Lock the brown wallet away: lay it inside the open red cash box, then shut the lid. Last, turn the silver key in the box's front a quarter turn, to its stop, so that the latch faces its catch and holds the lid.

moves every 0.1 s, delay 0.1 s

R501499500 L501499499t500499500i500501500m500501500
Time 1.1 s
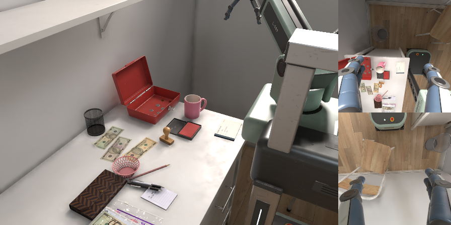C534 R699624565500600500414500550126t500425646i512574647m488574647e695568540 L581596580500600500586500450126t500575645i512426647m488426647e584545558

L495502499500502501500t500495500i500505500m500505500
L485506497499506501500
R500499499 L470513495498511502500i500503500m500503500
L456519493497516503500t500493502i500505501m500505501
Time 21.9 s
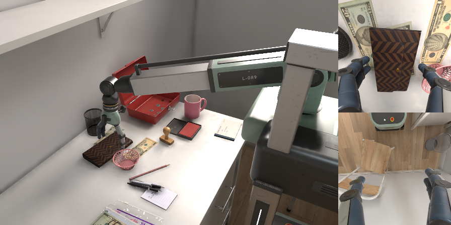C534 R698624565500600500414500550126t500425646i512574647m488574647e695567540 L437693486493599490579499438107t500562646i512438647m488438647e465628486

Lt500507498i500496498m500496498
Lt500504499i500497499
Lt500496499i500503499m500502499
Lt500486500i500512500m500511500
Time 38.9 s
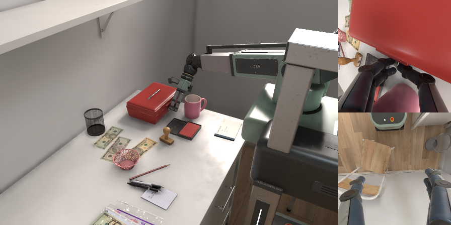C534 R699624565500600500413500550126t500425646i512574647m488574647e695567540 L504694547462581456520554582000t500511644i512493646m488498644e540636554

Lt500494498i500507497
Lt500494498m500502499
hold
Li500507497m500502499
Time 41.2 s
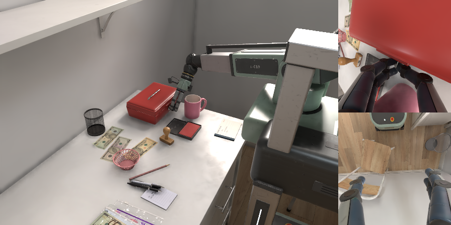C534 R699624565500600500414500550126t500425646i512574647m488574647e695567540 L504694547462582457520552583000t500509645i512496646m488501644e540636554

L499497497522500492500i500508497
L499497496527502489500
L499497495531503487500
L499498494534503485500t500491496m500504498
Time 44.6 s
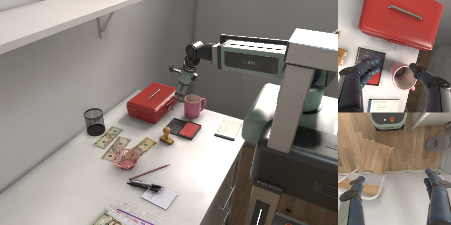C534 R699624565500600500413500550126t500425646i512574647m488574647e695567540 L511669539480595523534484593063t500541645i512461647m488460646e541607508

hold
hold
hold
L501500499
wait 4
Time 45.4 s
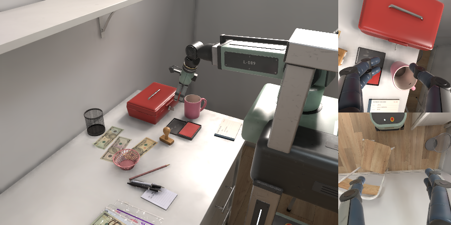C534 R699624565500600500414500550126t500425646i512574647m488574647e695567540 L511669539480595523534484593063t500541645i512461647m488460646e541607508

hold
hold
hold
hold
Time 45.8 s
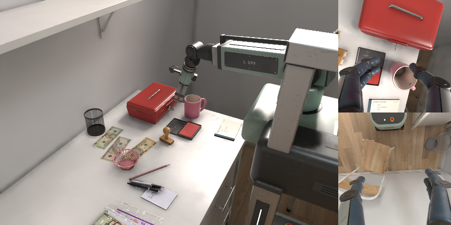C534 R699624565500600500413500550126t500425646i512574647m488574647e695567540 L511669539480595523534484593063t500541645i512461647m488460646e541607508

hold
hold
hold
hold
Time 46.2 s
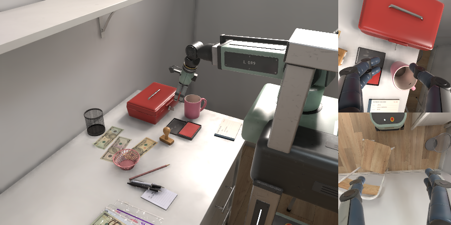C534 R699624565500600500413500550126t500425646i512574647m488574647e695567540 L511669539480595523534484593063t500541645i512461647m488460646e541607508

done
